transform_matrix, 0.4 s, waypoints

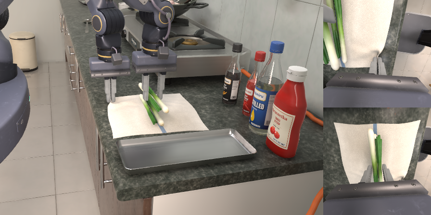R 507 9 54, 0 0 -100, -99 -11 0, 30. L 400 97 13, 2 0 -100, -100 -5 -2, 2. Base. Camera 316 -857 425, 22 88 -42, 97 -22 5
right matrix: 0.109 -0.994 0.000 0.507 -0.994 -0.109 -0.003 0.009 0.003 0.001 -1.000 0.054; gripper: 0.030
left matrix: 0.053 -0.998 0.023 0.400 -0.999 -0.053 -0.001 0.097 0.002 -0.023 -1.000 0.013; gripper: 0.002
base: 0.000 0.000 0.000

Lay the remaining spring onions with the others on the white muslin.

right matrix: 0.048 -0.999 -0.002 0.505 -0.999 -0.048 -0.004 0.018 0.004 0.002 -1.000 0.030; gripper: 0.028
left matrix: 0.053 -0.998 0.021 0.399 -0.999 -0.053 0.001 0.098 0.000 -0.021 -1.000 0.010; gripper: 0.005
